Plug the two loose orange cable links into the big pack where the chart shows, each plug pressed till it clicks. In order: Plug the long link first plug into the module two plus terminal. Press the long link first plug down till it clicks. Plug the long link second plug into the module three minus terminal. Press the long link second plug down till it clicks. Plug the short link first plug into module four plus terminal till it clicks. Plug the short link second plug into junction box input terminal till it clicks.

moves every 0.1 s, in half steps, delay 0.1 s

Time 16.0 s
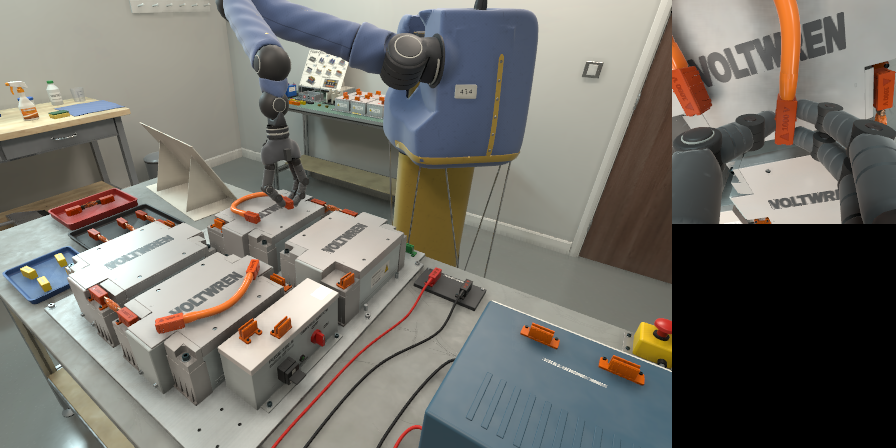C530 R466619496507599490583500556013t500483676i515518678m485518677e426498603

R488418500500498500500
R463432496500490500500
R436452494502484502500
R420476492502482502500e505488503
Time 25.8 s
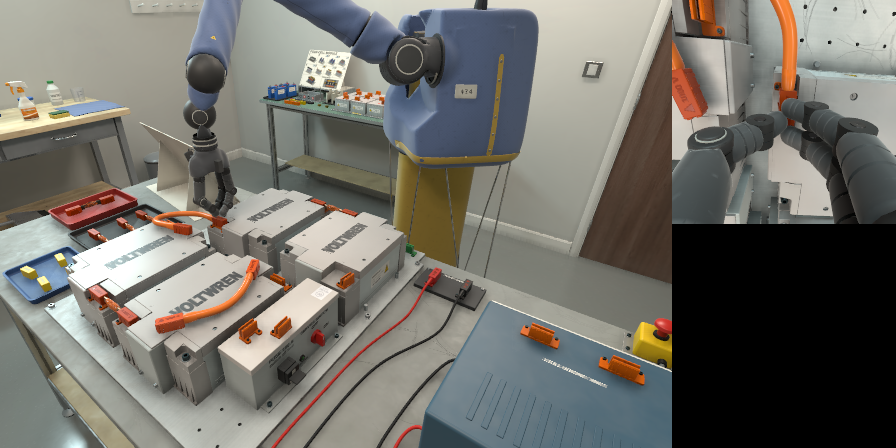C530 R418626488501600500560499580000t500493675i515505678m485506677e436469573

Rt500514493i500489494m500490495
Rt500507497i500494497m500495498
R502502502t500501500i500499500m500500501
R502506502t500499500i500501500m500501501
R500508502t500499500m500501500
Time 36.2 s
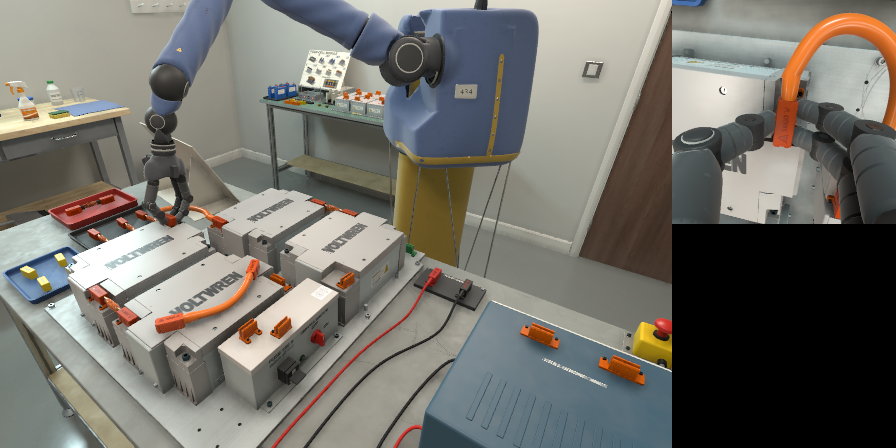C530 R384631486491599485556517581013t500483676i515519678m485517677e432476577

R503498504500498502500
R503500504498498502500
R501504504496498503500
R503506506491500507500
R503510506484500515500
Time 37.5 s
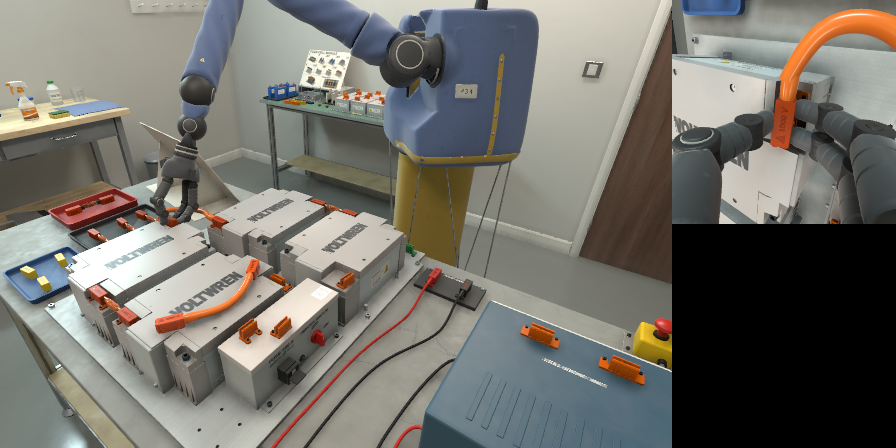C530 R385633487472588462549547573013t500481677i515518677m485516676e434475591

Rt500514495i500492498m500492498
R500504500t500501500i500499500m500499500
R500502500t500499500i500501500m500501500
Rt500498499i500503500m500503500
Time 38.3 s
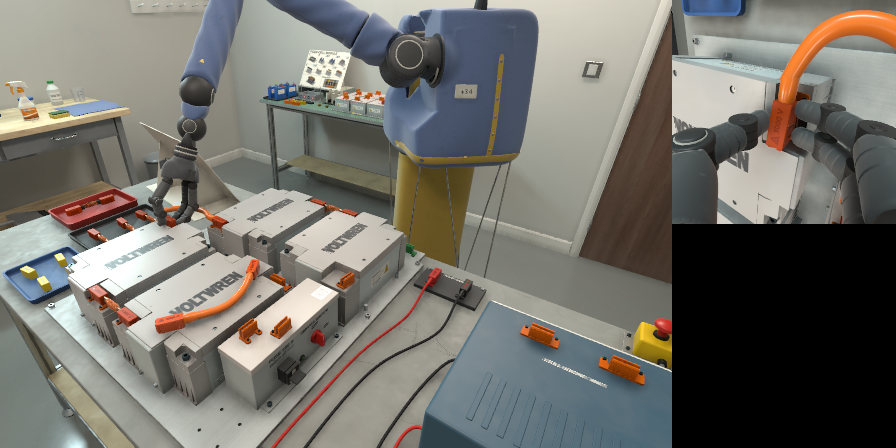C530 R384633487472588462549547573024t500474677i515520676m485521676e434475591

R504496499t500499500i500511503m500503501
R504496499500500498500i500511503m500502501
R502490498509500493500t500501500i500512503
R501484496520500485500i500512503
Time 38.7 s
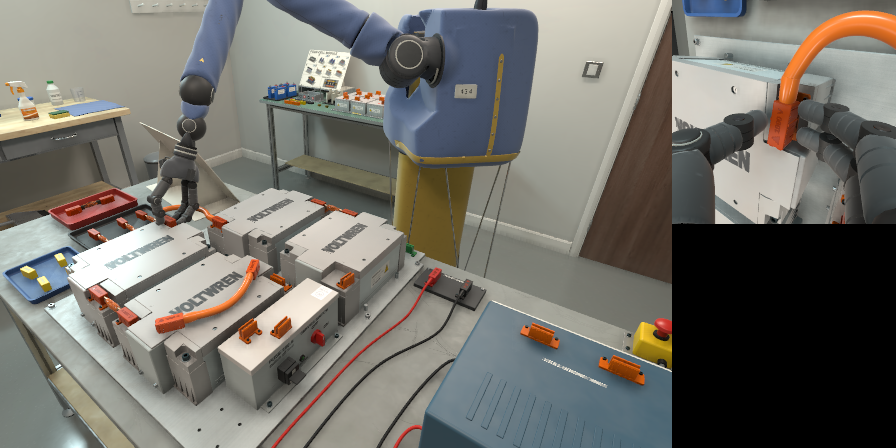C530 R384633487473589462549546574030t500472676i515524677m485525678e434474590

R499480492527500480500i500504501
R499478492533500477500t500504500i500495499m500496500
R499476492533500477500i500493499m500495500
R499476492531500479500t500504500i500494499
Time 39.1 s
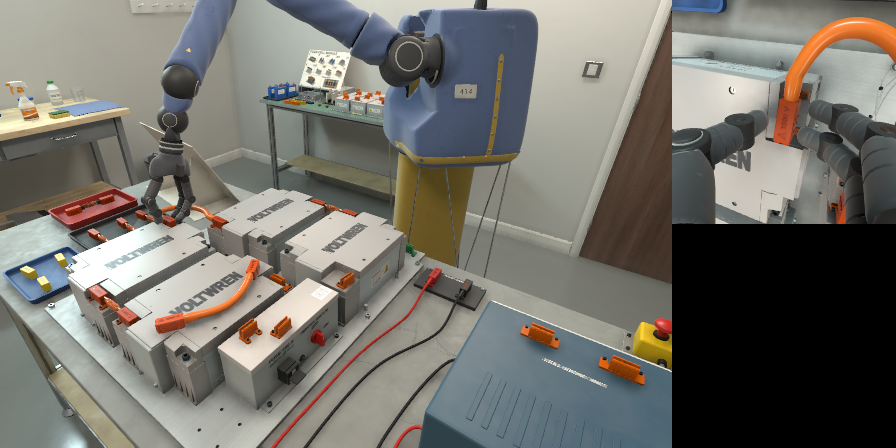C530 R383629486488598482555522581030t500475676i515531678m485524678e433474578

R499480494527500481500t500504500i500495500m500495500
R501486496520500487500t500504500i500495500m500495500
Rt500504500i500495500m500495500
R504494501504500497500t500504500i500495500m500495500
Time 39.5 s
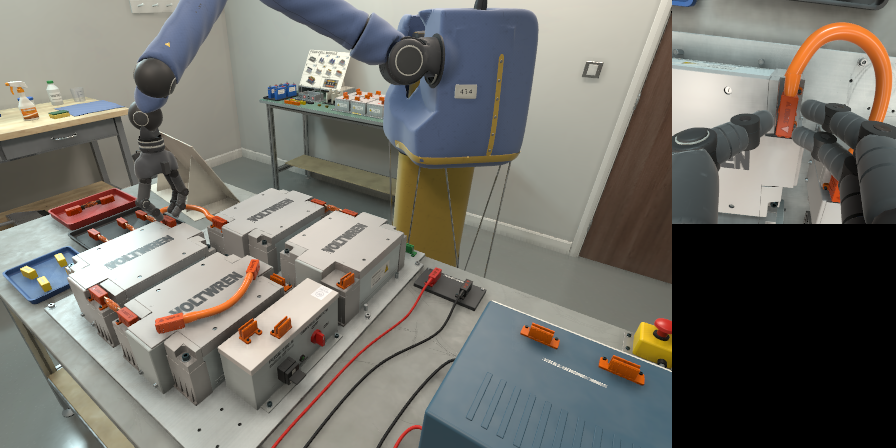C530 R383626485499600499556502583019t500479676i515524678m485518678e433475567

Rt500504500i500495500m500495500
Rt500504500i500495500m500495500
Rt500504500i500495500m500495500
Rt500504500i500495500m500495500
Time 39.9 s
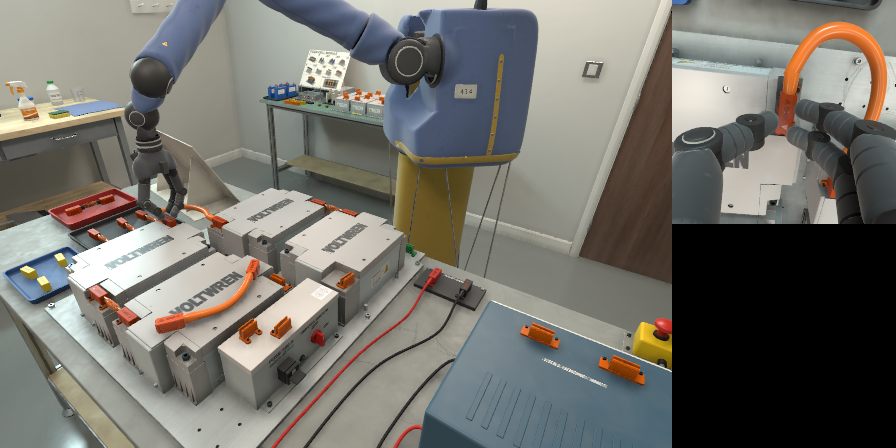C530 R383626486500600500556500583010t500484676i515519678m485513678e433476566

Rt500504500i500495500m500495500
R500496502t500504500i500495500
Rt500504500i500495500
Rt500503500i500495500
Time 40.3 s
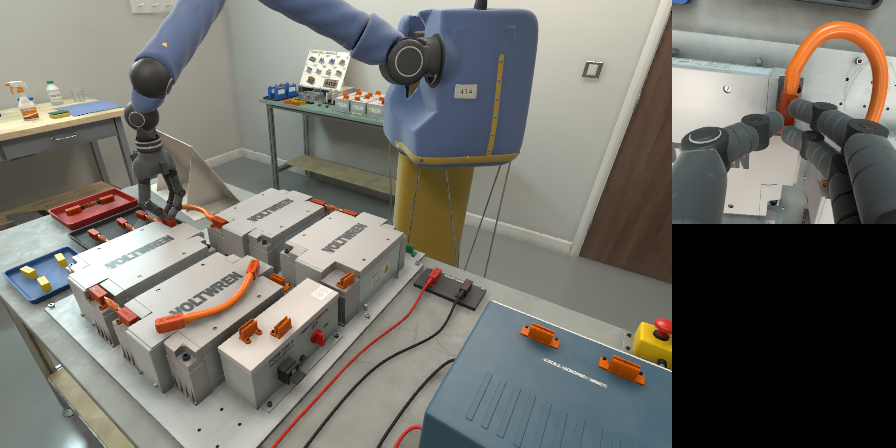C530 R383626485500600500556500583000t500489676i515513678m485507678e433476566

Ri500495500
Rt500505498i500496498m500496498
R502500502t500513494i500491495m500490495
R503504504t500520489i500486492m500484492
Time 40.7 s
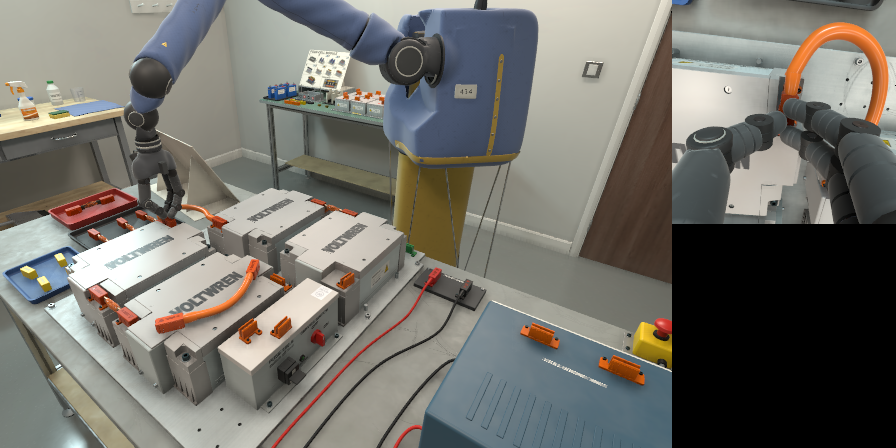C530 R383626485500600500556500583000t500493676i515507677m485506678e432476566

R503506504500498500500t500514493i500490496m500488495
R502506502t500507497i500496499m500493498
R502508502t500501500i500500501m500498500
R504510501t500508496i500495498m500493497
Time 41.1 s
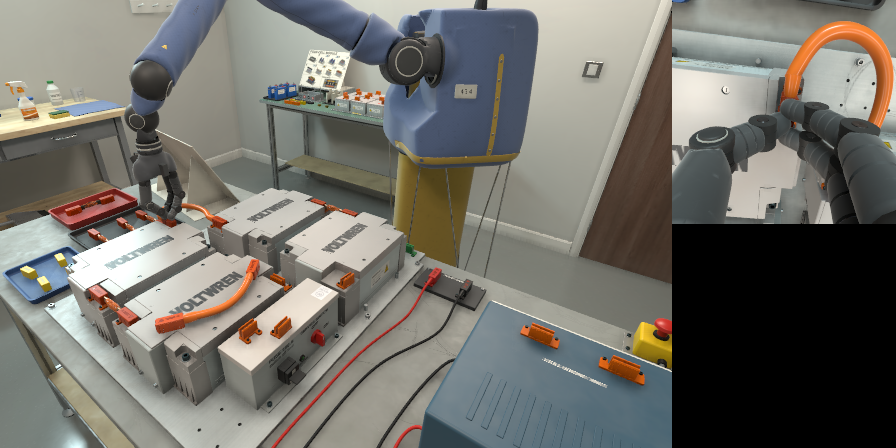C530 R383628485500600500556500583000t500495675i515506677m485504677e432477565

R505510503t500514492i500490495m500488494
R503510504t500517491i500488494m500486493
R503514504t500518490i500487494m500485493
R502518502i500487494
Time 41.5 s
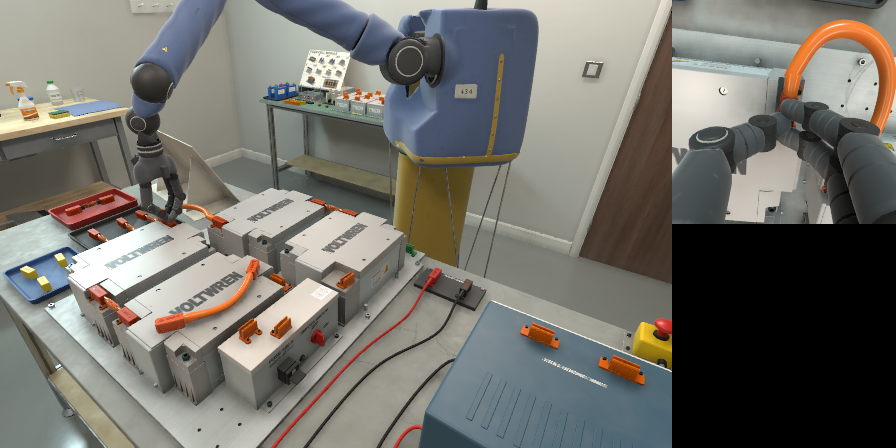C530 R383629485500600499555501583000t500496674i515505676m485504676e431478565

R503522504
R505524503
R505526503
hold
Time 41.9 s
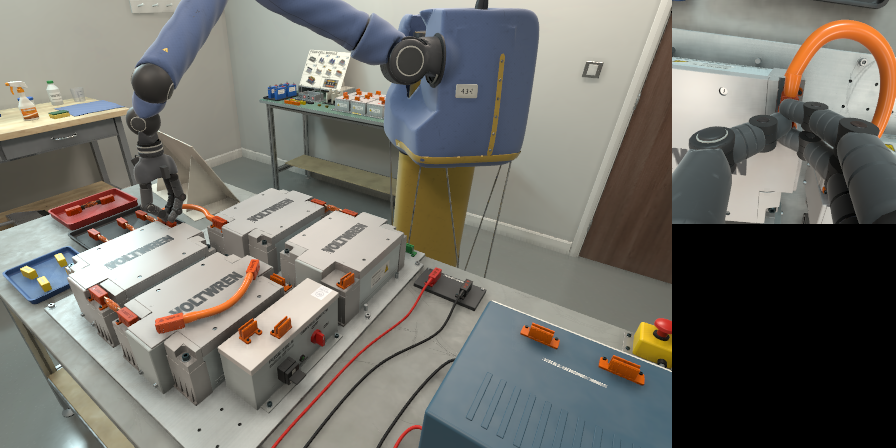C530 R383629485500600499555501583000t500496674i515505676m485504676e431478565

R500498500500500500500
R502498502
R502500502
hold
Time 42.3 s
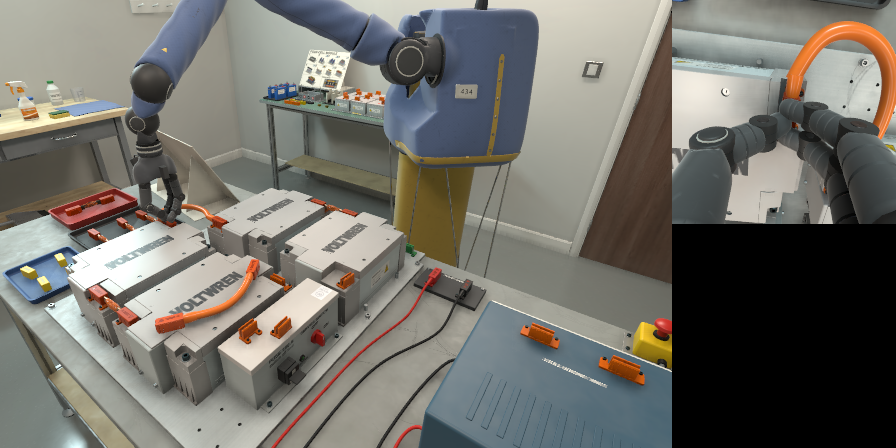C530 R383629485500600499555501583000t500496674i515505676m485503676e432478565

hold
hold
R507478503
R510454498500502502500t500509494i500495496m500494496
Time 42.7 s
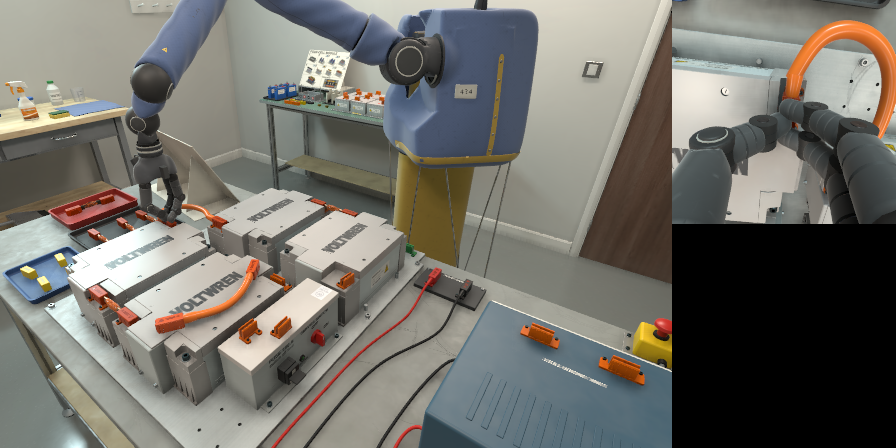C530 R383629485500600499555501583000t500496674i515505676m485504677e432477566

R526434484492510511500t500491500i500510501m500510500
R550432468481518519500t500484502i500519502m500521501
R571442452472528527500t500477503i500516502m500518502
R584458440464534530500t500481503i500516502m500516502
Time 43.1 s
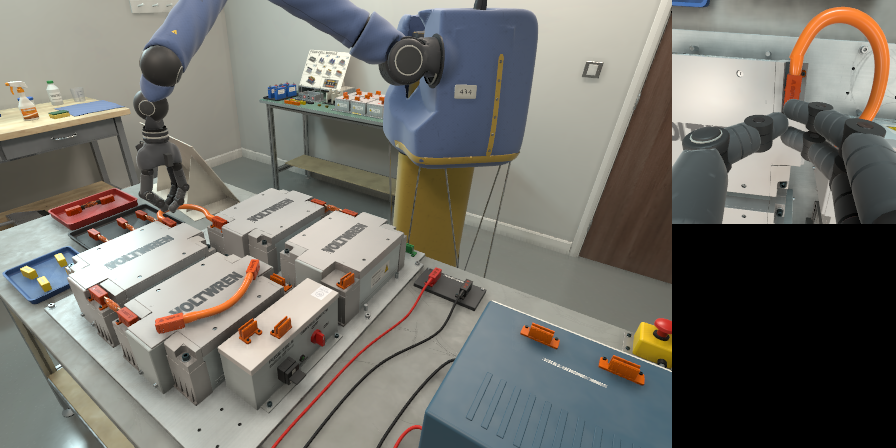C530 R390616480489599490563515577009t500485675i515517677m485516677e436468576

R588472431460534529500t500489501i500509501
R588476427461534524500
R588484429470534513500
R590490427478532501500
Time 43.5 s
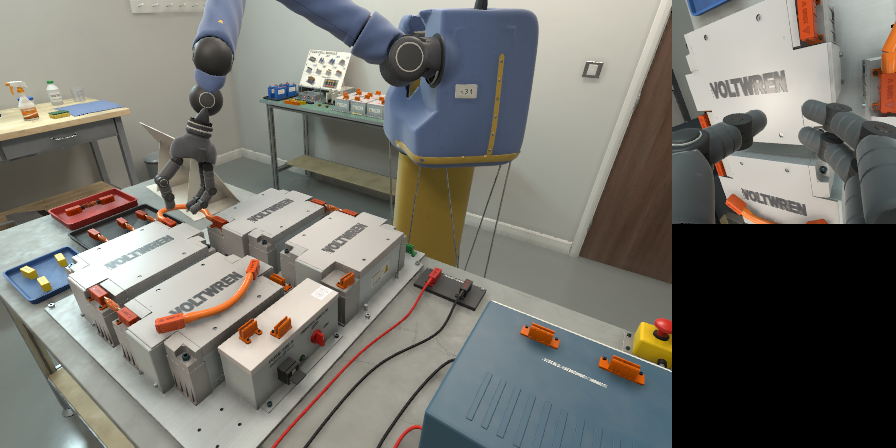C530 R408610464465589470574546549035t500471677i515528678m485527678e434472578

R587498425488532490500m500501500
R584504428497532482500
R566506441503528481500e477560419
R550506458505522483500
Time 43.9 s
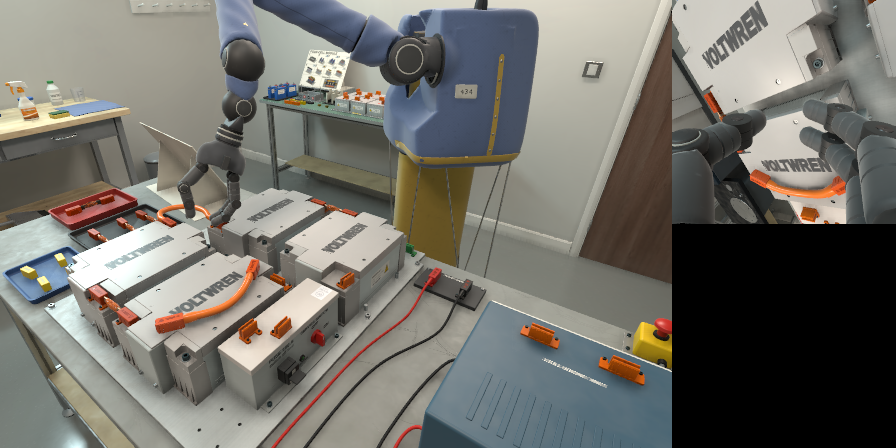C530 R426610448465590473587542527035t500470677i515528678m485528678e429484562

R543504465508516485500e481560446
R542506469508516485500e480570449
R536508472508516485500e488554449
R528506473510514486500e499530445
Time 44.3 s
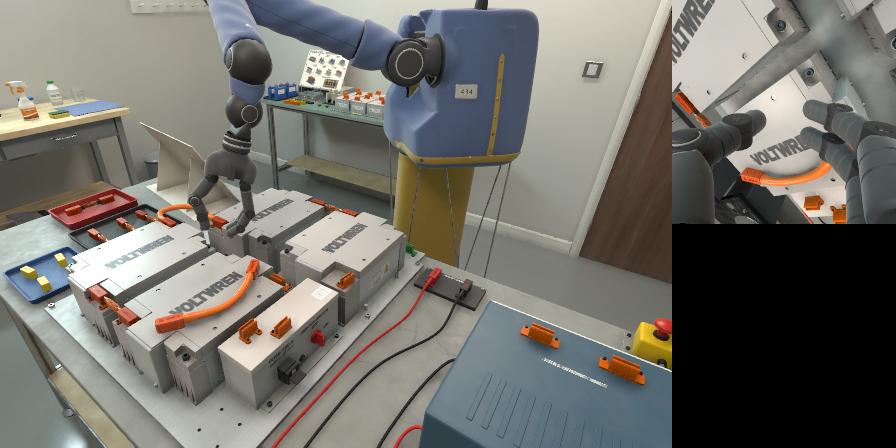C530 R435612440473595482594530516035t500470677i515528678m485528678e426494550

R527506476510512488500
R529506477510512488500e515492443
R529504479510512486500e523476442
R527504478510512486500e529468441
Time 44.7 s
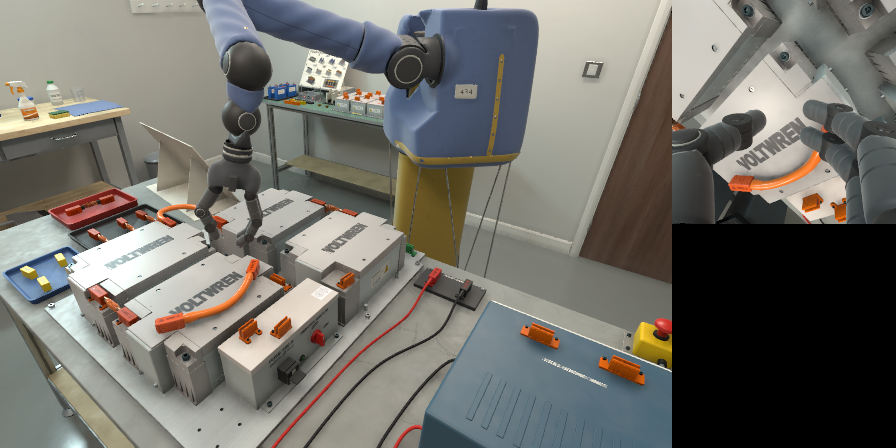C530 R441615434481598492598520509035t500470677i515528678m485528678e430492537

R528508475512512484500e538464431
R534510470513514482500e548464418
R535510468515516481500e553468413
R534508470516516483500e546482420
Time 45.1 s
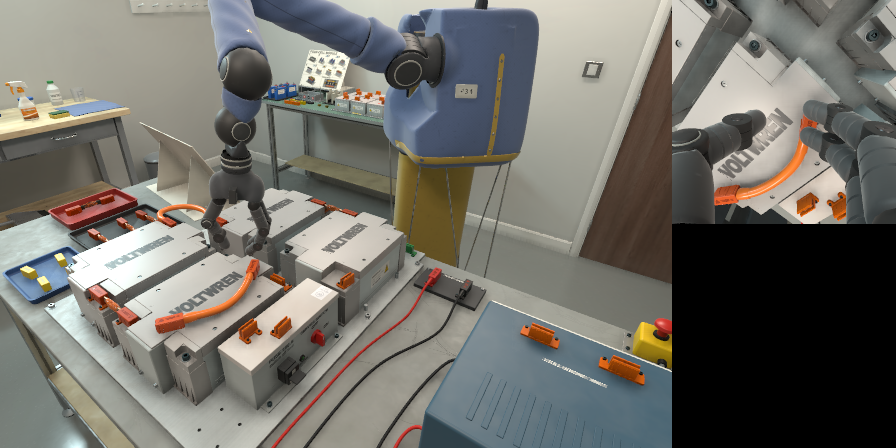C530 R448617428493600504600507500035t500470677i515528678m485528678e441482520

R529506477512514488500
R518504487507508491500
R508500497503502495500
hold
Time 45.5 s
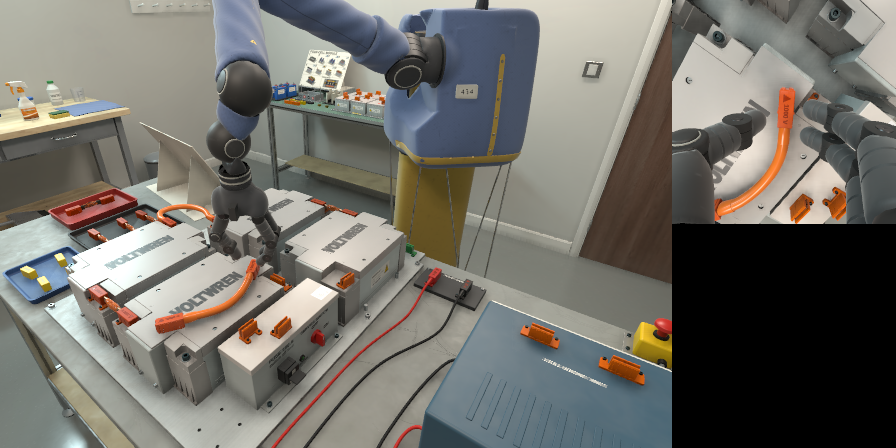C530 R453619424501599513600500492035t500470677i515528678m485528678e445482512

hold
hold
hold
hold
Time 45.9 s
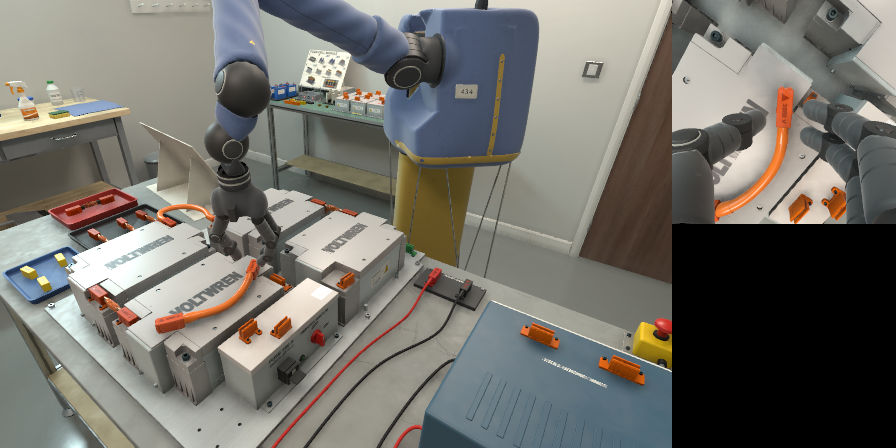C530 R453619424502599513600499492035t500470677i515528678m485528678e446482511

R501496504
hold
hold
hold
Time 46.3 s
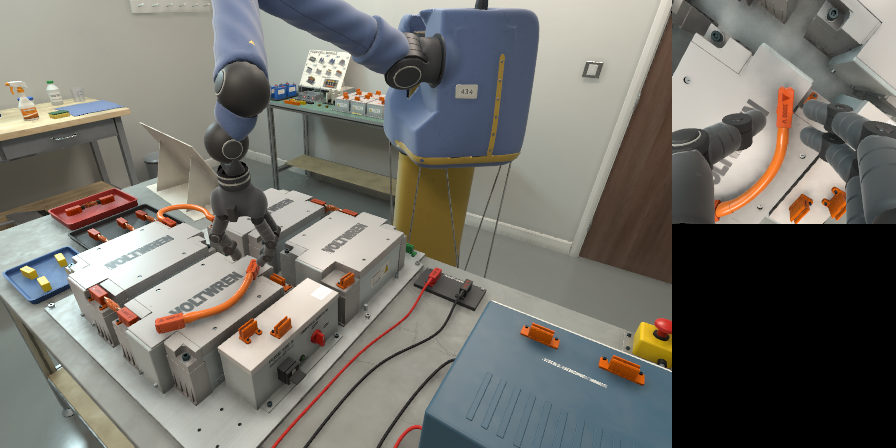C530 R453619424502599513600499492035t500470677i515528678m485528678e446482512

R503510506498502500500
R503522508
R502530510
R503530508
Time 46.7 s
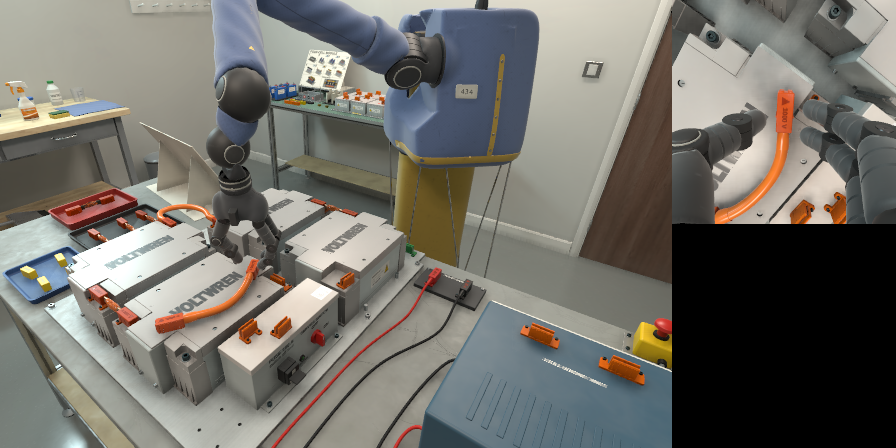C530 R453624425502599512600499491035t500470677i515528678m485528678e444484512

R503522506
R503514506
hold
R503498504
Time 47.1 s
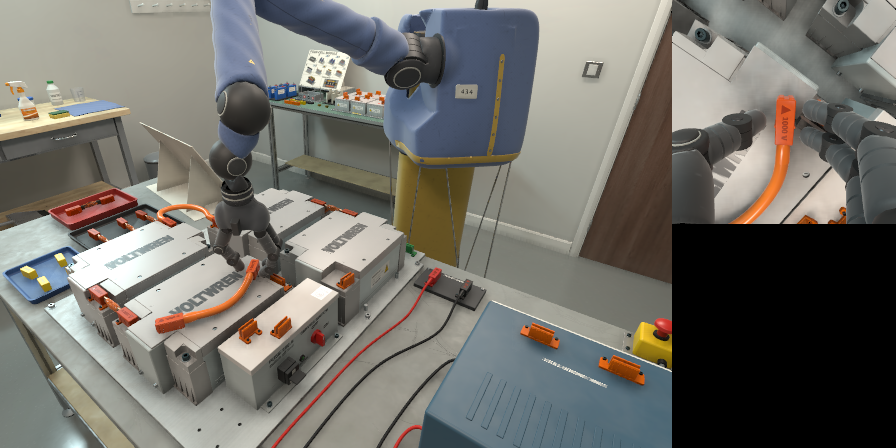C530 R453628426502599512600499491035t500470677i515528678m485528678e443486511

hold
Rt500504500i500495500m500495500
Rt500505500
Rt500505500i500494500m500494500
Rt500505500i500494500m500494500
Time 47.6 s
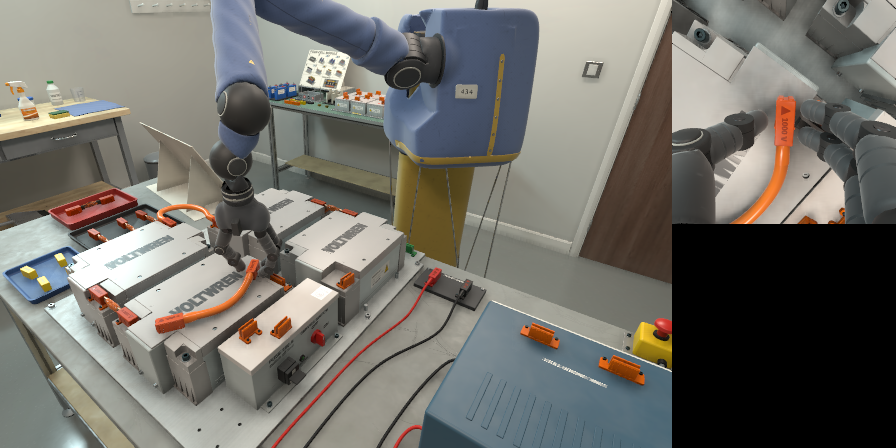C530 R454628425502599512600499491028t500474677i515524678m485524678e443486511

Rt500505500i500495500m500494500
Rt500505500i500494500m500494500
Rt500505500i500494500m500494500
Rt500501500i500499500m500498500
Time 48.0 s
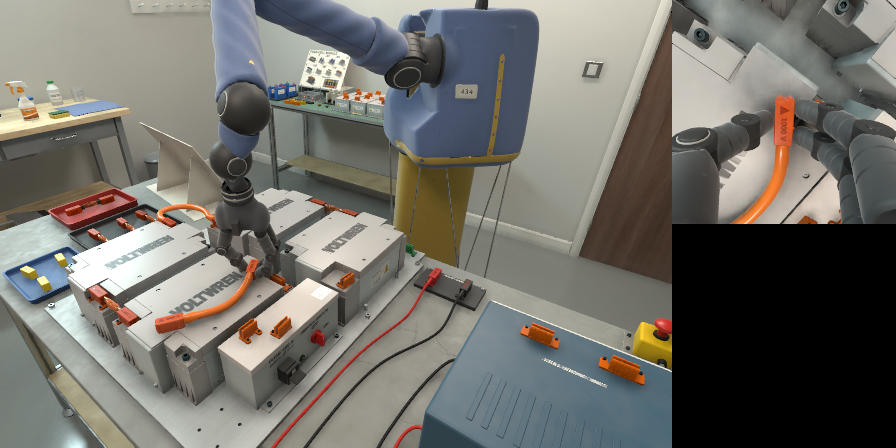C530 R454628425502599512600499491017t500479677i515518679m485519679e443486511

Rt500509496i500494497m500493497
Rt500517492i500488494m500487494
Rt500523489i500482492m500482492
Ri500483493m500482492
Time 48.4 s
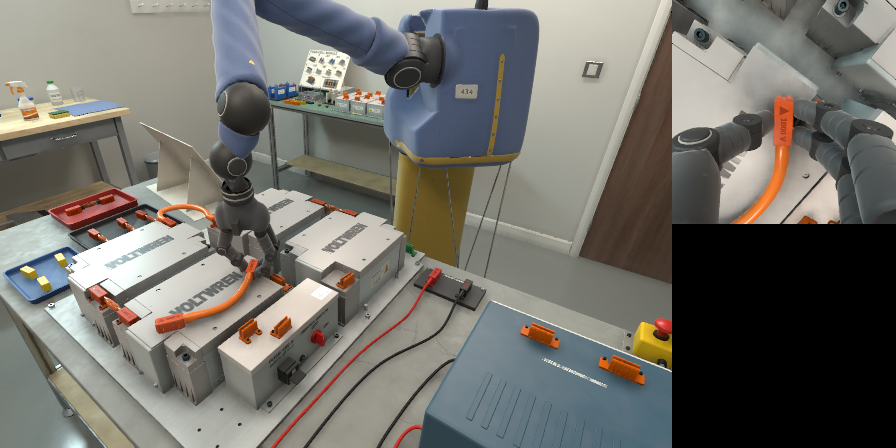C530 R453628426502599512600499491014t500481676i515517678m485517678e443486511

hold
hold
R502476502
R502454502
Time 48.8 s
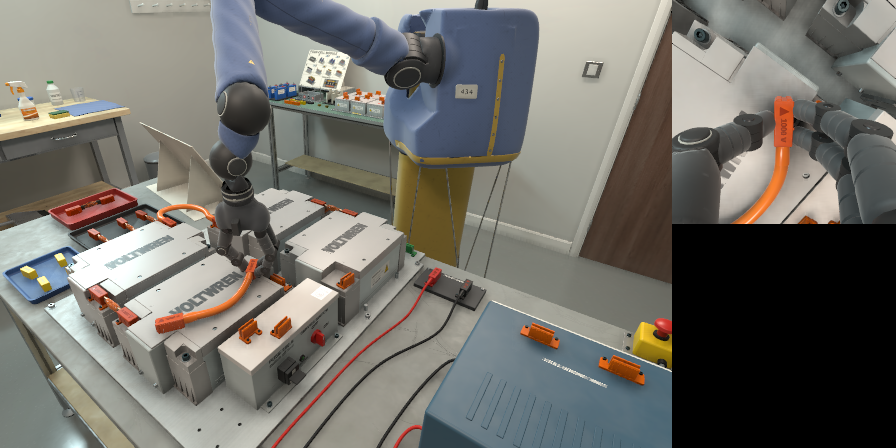C530 R453627425502599512600499491013t500481676i515516677m485517678e443486512

R502434502
R504424499498494502500
R515428492498474500500
R524446484498454500500
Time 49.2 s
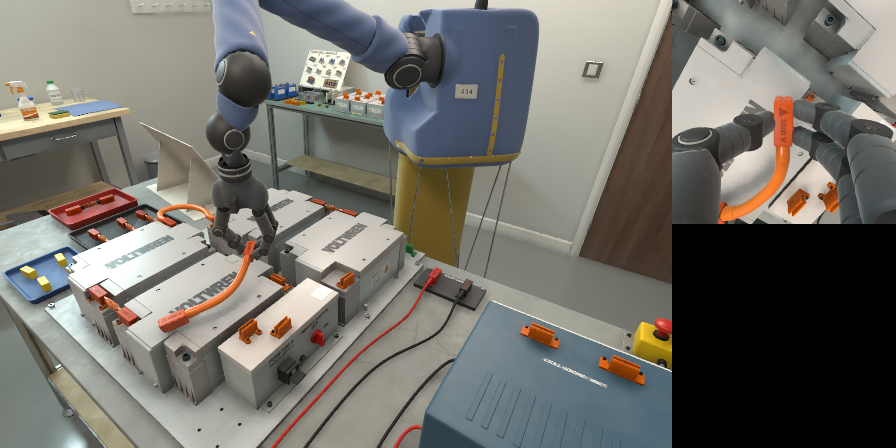C530 R455612424501599511600499500013t500481676i515516677m485517678e446478515

R530470475498442500500
R532492475500438500500
R532504473498436502500
R530506475498438502500
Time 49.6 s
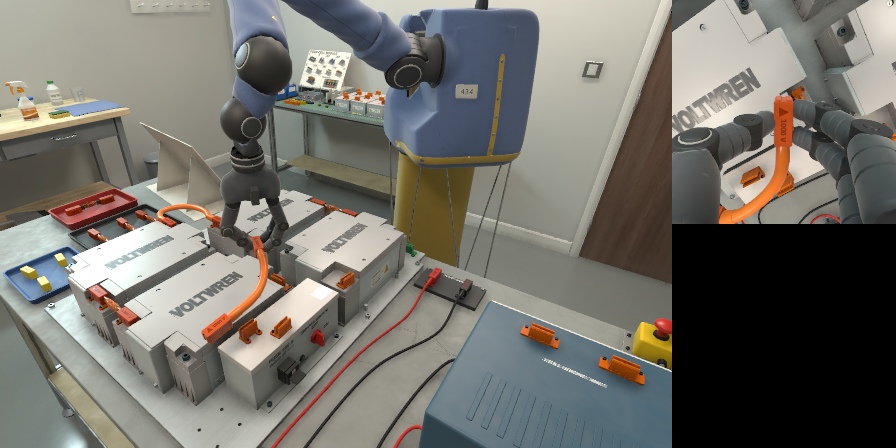C530 R461610418495599510590500544013t500481676i515516677m485517678e455470507

R529504479498440500500
R527502480498446500500
R520502485500460500500
R515500492500474500500
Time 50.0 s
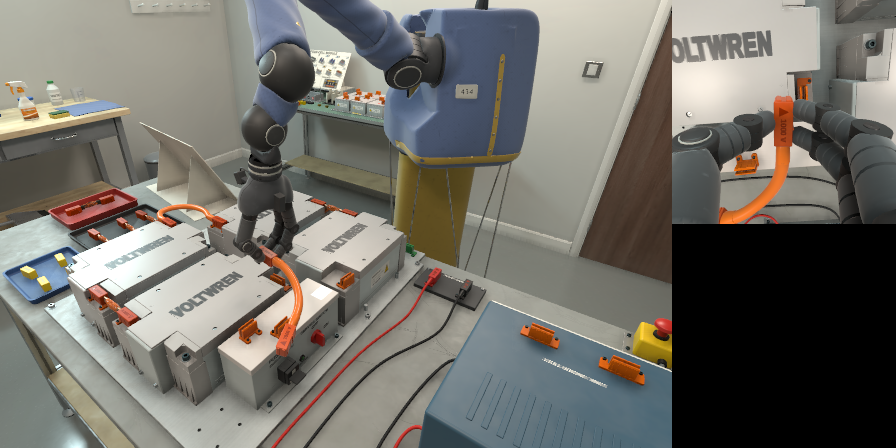C530 R466612413491599508566500575013t500481676i515516677m485517678e463466501

R508498497498486500500i500485494m500481492
hold
hold
hold
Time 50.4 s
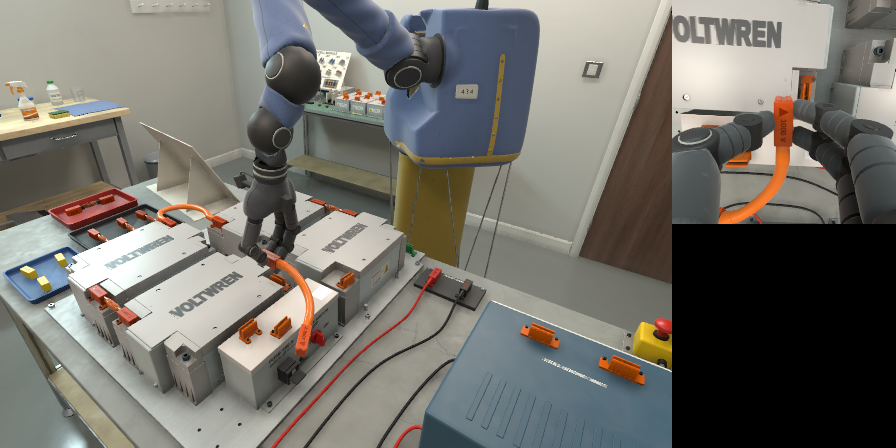C530 R467612413490599507561500579013t500481676i515516677m485517678e464466500

hold
R504496501
R504494501
hold
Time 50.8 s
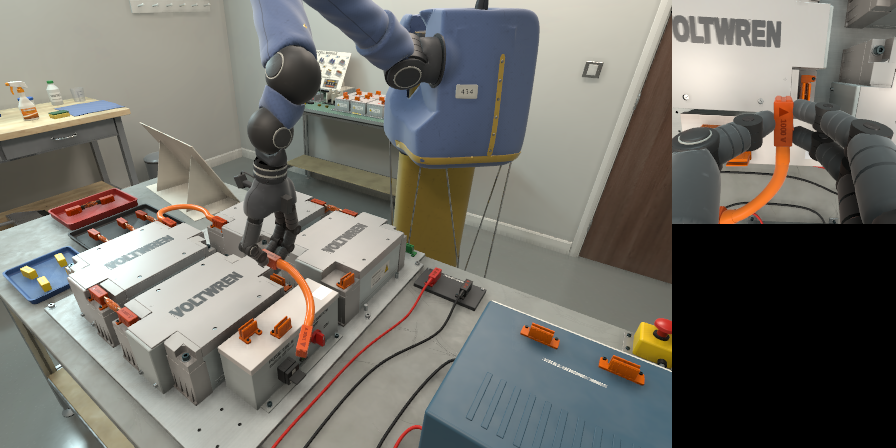C530 R467612412490599507561500579013t500481676i515516677m485517678e464466500

hold
R503496504
hold
hold
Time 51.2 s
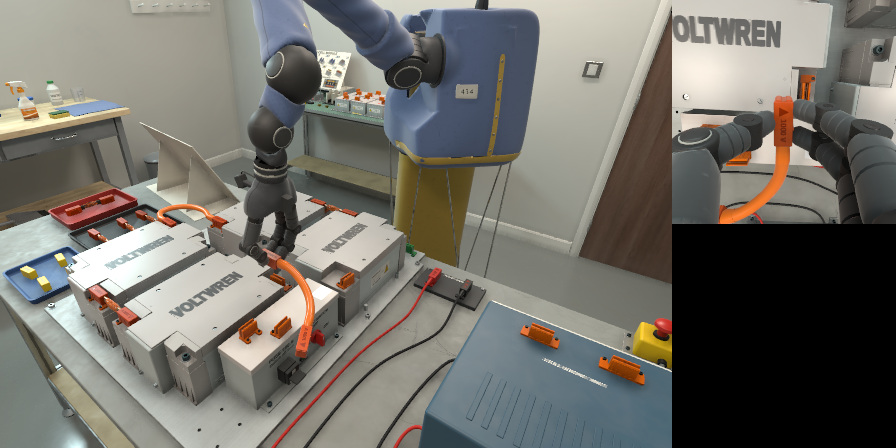C530 R467612413490599507561500579013t500481676i515516677m485517678e464466500

hold
hold
hold
hold
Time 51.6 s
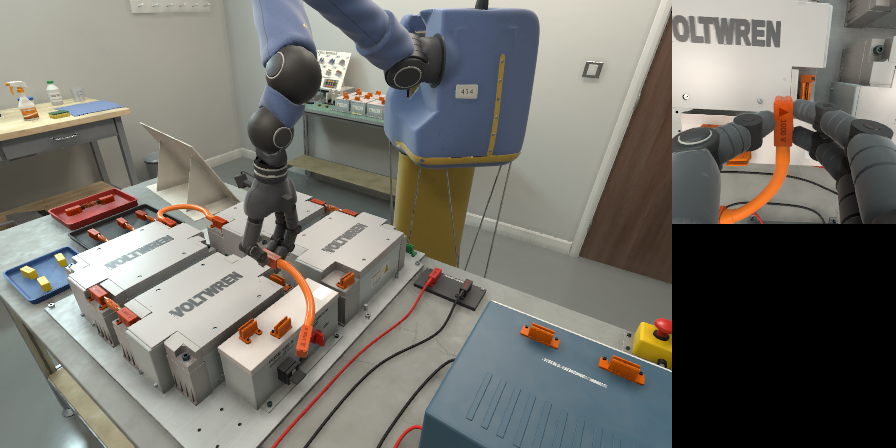C530 R467612413490599507561500579013t500481676i515516677m485517678e464466500

hold
R504508512
R505522519498502498500
R506532525
R506536527498502500500
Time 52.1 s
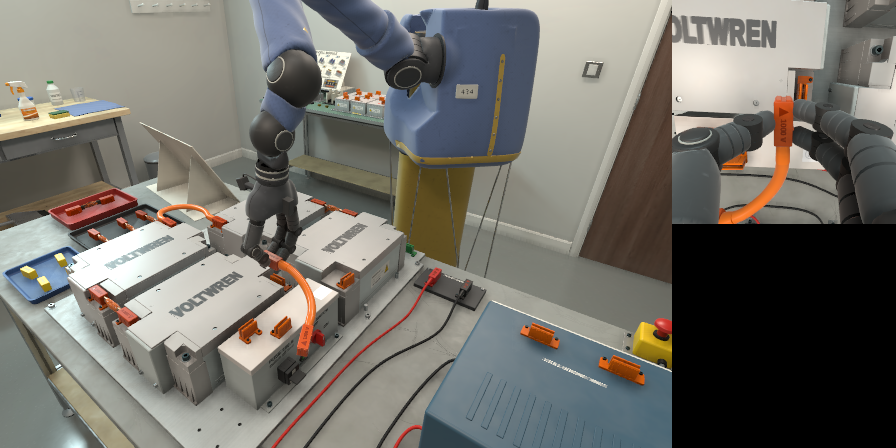C530 R467616415491599507562501579013t500481676i515516677m485517678e461468501

R506536527500504500500i500486495
R506534527
R506526523
R505518517498502500500
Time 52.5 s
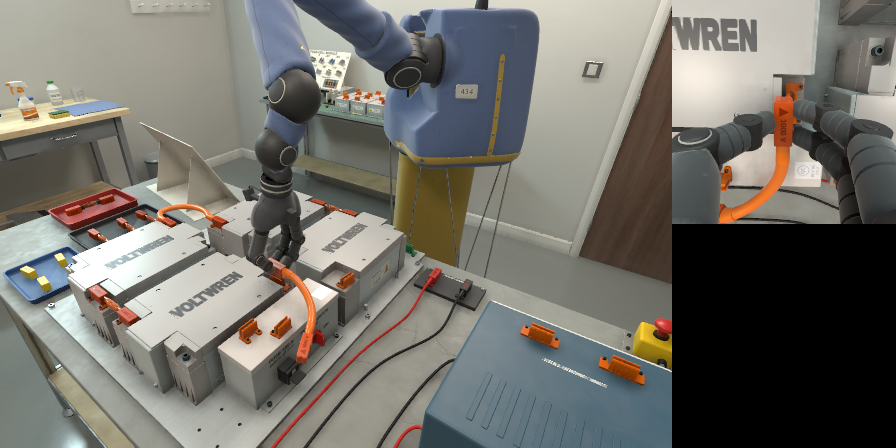C530 R468624420490599507563500578013t500481676i515516677m485517678e458472501

R504506510
hold
hold
hold
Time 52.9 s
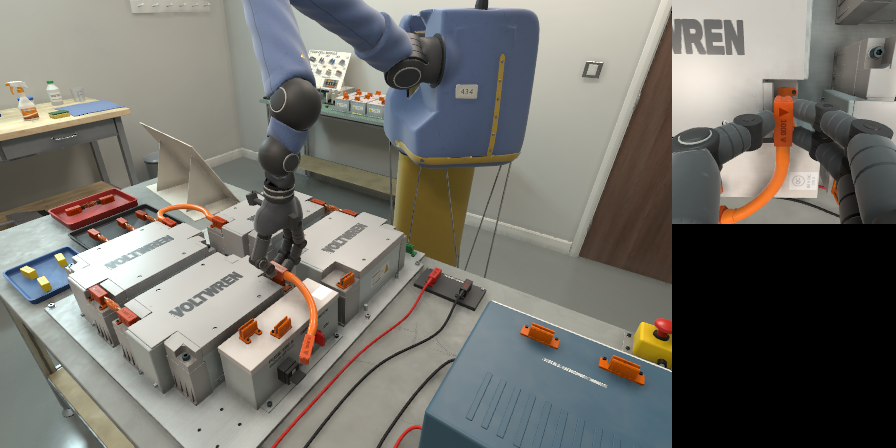C530 R468626422490599507564501577013t500481676i515516677m485517678e458472502

hold
hold
hold
hold
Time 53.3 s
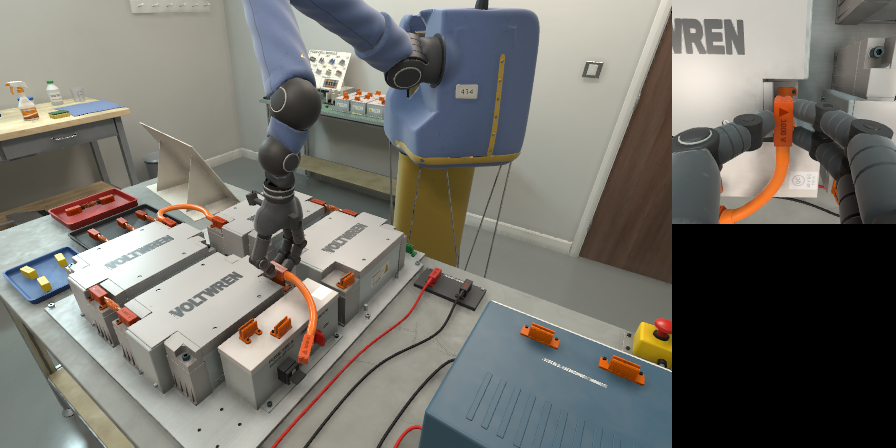C530 R468626422490599507564501577013t500481676i515516677m485517678e458472502

hold
hold
hold
hold
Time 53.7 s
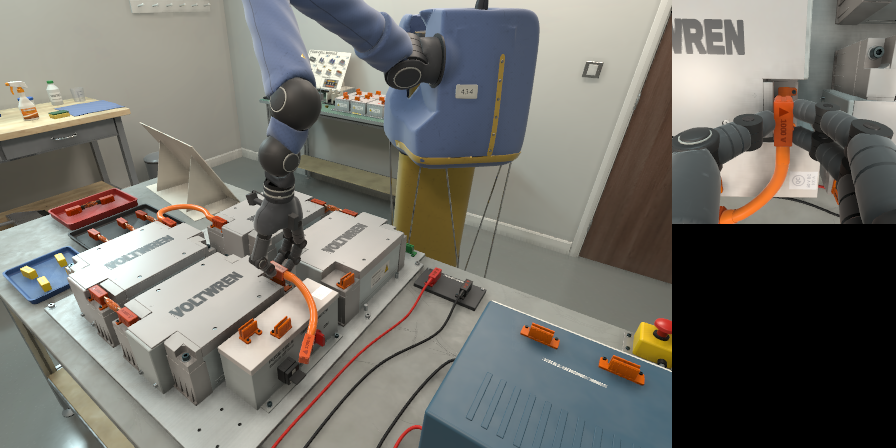C530 R468626422490599507564501577013t500481676i515516677m485517678e458472502

R499498504495500495500m500480491
R497502507492500489500
R497506509493500491500
R501506506493500497500
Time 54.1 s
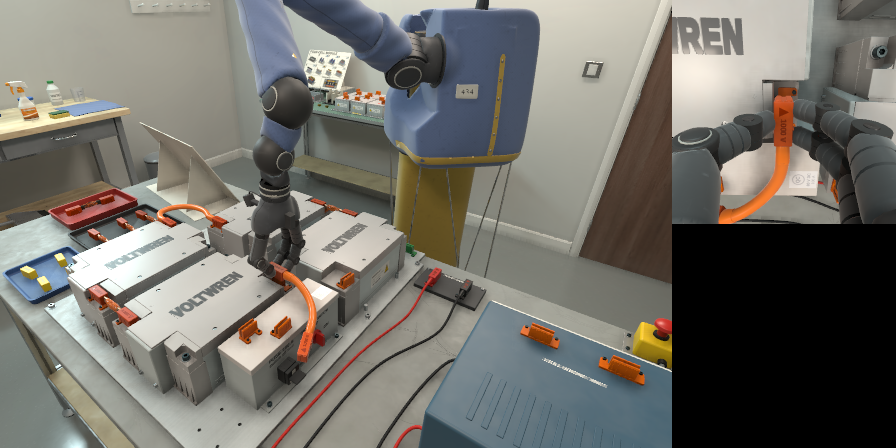C530 R468628422495600503564500577013t500481676i515516677m485517678e453475506

R504504501
R506506501496500503500
R504506501494500503500
R503506504
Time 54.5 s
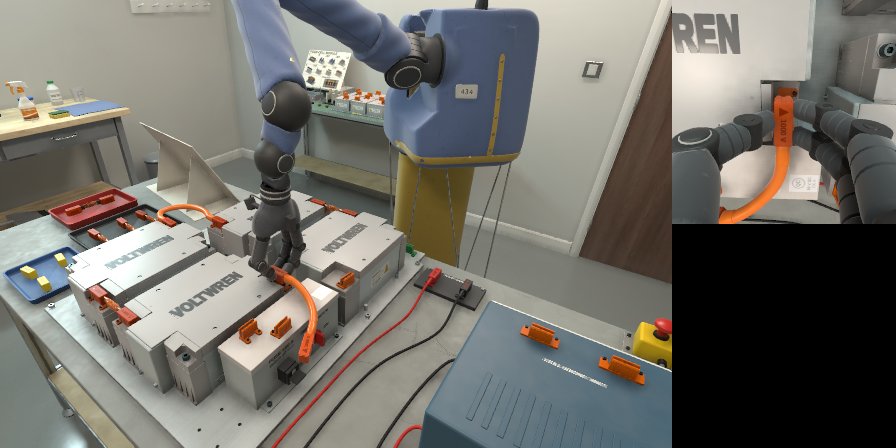C530 R468630422494600501564503577013t500481676i515516677m485517678e452476507

R501506504496500501500
R501508504
R503510504
R502496502
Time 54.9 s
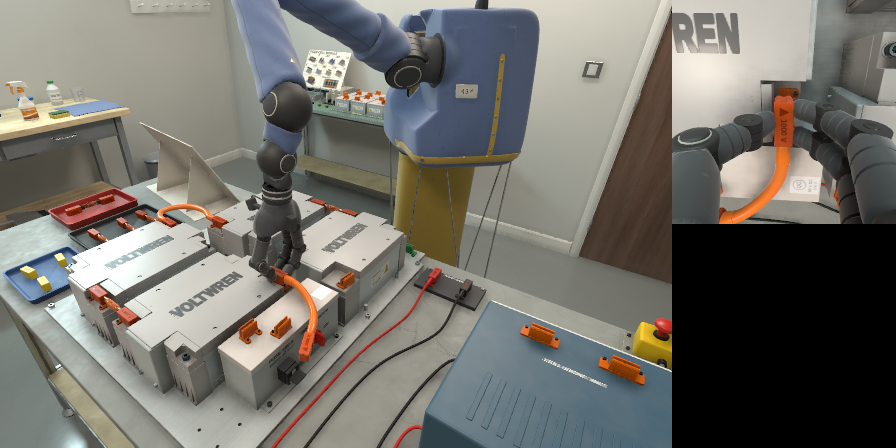C530 R468630422493600499564505577013t500482675i515516677m485517678e451476507

hold
hold
hold
hold
hold
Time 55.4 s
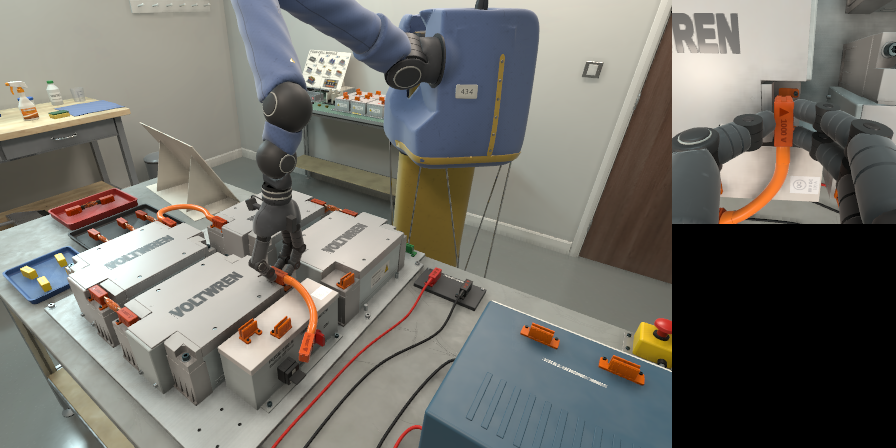C530 R468630422493600499564505577013t500482675i515516677m485517678e451476507

R501498504502500500500t500511496i500493498m500489496
Rt500501500i500499500m500499500
Rt500498500i500501500m500501500
Rt500497500i500502500m500502500
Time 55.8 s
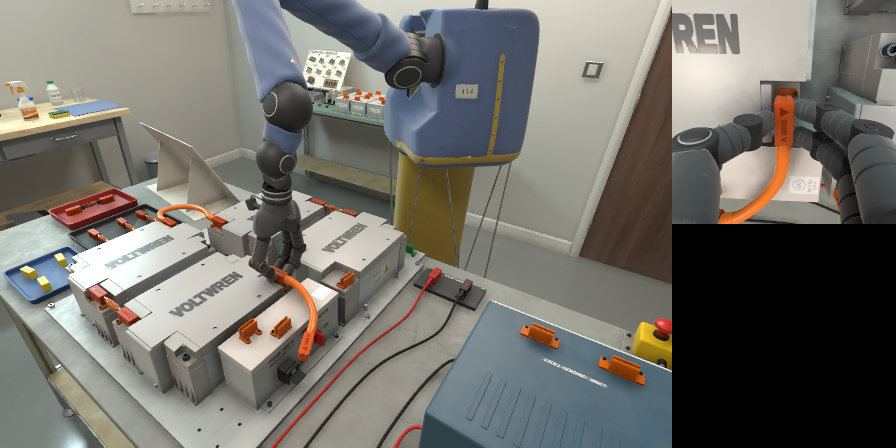C530 R468630422493600500564504577016t500481676i515518678m485519679e452476507

Rt500496500i500503500m500503499
hold
Rt500497500
hold
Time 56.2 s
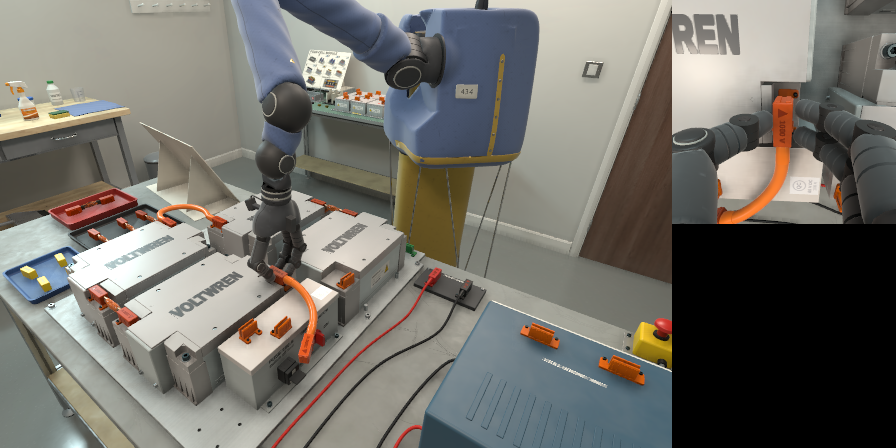C530 R468630422493600500564504577021t500478675i515520678m485522678e451476507

hold
Rt500497501
R502496502
hold
Rt500497501
hold
R502494502
R502486500499500496500
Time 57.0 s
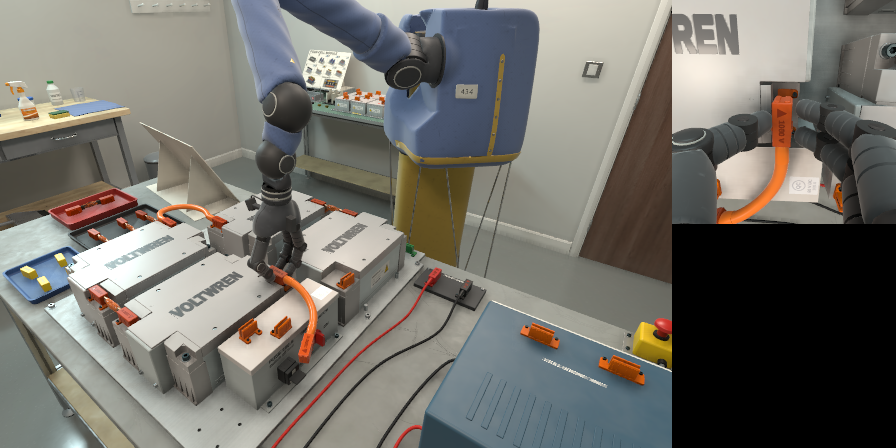C530 R468630422494600500564504577022t500477675i515521678m485522678e452476507

R500480498499500494500t500498501
R500480500501500494500
R502482500501500494500t500503501i500496500m500495500
R502482498499500494500t500504500
